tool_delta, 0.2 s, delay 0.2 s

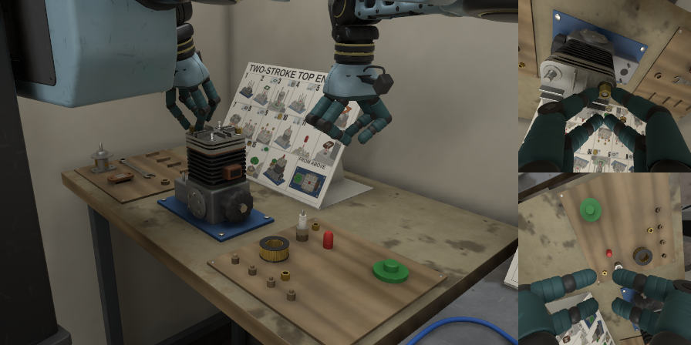R 143 217 722, 0 100 1, -93 0 -38, 14, tips 19 -15 109, 19 15 109, -19 15 109, -19 -15 109. L -122 214 900, 16 95 26, -86 0 52, 13, tips 19 15 131, 19 -14 132, -19 -9 131, -19 7 131. Base. Camera 412, 0 34 94, 100 0 0

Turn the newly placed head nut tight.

R500500500500500500501t500500500i500500500m500500500r500500500 L504512497469500404507t500503499i500497499m500492500r500510500 B500500500
